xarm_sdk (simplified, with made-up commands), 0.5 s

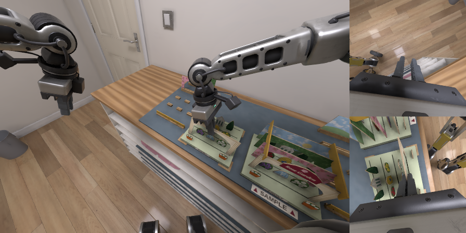R 357 -163 966, -25 -27 -93, -75 67 0, 2. L 426 304 1052, -7 42 -91, 99 17 0, 18. Base. Head -6 46. Camera 120 -8 1298, 69 -7 -72, -10 -100 0
right.set_servo_cartesian([357.1, -162.8, 966.1, 179.9, -21.7, -131.8])
right.set_gripper_position(17)
left.set_servo_cartesian([426.2, 303.7, 1052.1, 180.0, -24.9, 99.6])
left.set_gripper_position(137)
base.move(0.0, 0.0, 0.0)
head.move(-5.6, 45.9)

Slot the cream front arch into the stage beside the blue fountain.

right.set_servo_cartesian([359.5, -160.0, 953.3, 179.9, -25.0, -131.8])
right.set_gripper_position(1)
left.set_servo_cartesian([426.2, 303.5, 1052.1, 180.0, -24.9, 99.6])
